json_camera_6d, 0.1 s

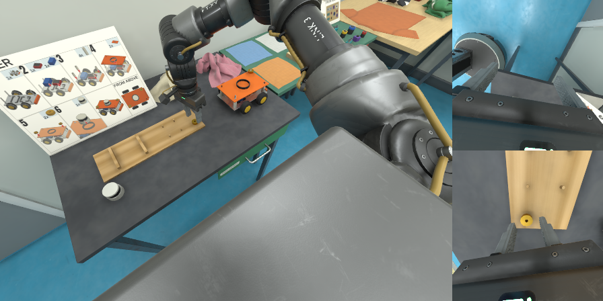R -126 -133 676, 0 54 84, -79 -51 33, 45. L -558 177 318, 0 54 84, -65 -64 41, 110. Base. Head -36 58. Camera 1325, 0 -54 -84
{"right": {"position": [-0.126, -0.133, 0.676], "rotation": [-0.609, 0.670, -0.424, -0.793, -0.514, 0.327], "gripper": 0.045}, "left": {"position": [-0.558, 0.177, 0.318], "rotation": [-0.757, 0.552, -0.350, -0.654, -0.637, 0.409], "gripper": 0.110}, "base": [0.000, 0.000, 0.000], "head": [-0.624, 1.005]}

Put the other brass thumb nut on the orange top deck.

{"right": {"position": [-0.126, -0.125, 0.686], "rotation": [-0.609, 0.670, -0.424, -0.793, -0.514, 0.327], "gripper": 0.045}, "left": {"position": [-0.558, 0.177, 0.318], "rotation": [-0.757, 0.552, -0.350, -0.654, -0.637, 0.409], "gripper": 0.110}, "base": [0.000, 0.000, 0.000], "head": [-0.624, 1.005]}
